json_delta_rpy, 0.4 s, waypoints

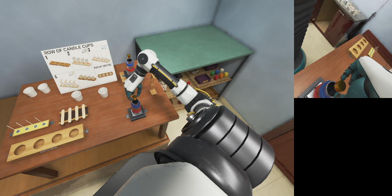R 402 -314 177, 0 1 -100, 12 99 1, 17, tips 15 24 124, 15 69 125, 6 43 74, -9 40 66, -21 39 60. Base. Head -45 52. Camera 46 -58 721, 44 -43 -79, -70 -71 0

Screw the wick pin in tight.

{"arm": {"position": {"x": -0.5, "y": -0.4, "z": -0.3}, "rotation": {"roll": -0.7, "pitch": 0.1, "yaw": -1.2}, "grip": 0.13, "thumb": {"thumb_x": 1.0, "thumb_y": 5.0, "thumb_z": 0.0}, "index": {"index_x": 0.0, "index_y": -4.0, "index_z": 0.0}, "middle": {"middle_x": -0.4, "middle_y": 0.1, "middle_z": -0.3}, "ring": {"ring_x": 0.0, "ring_y": -0.3, "ring_z": -0.5}, "little": {"little_x": 0.2, "little_y": 0.0, "little_z": 0.1}}}
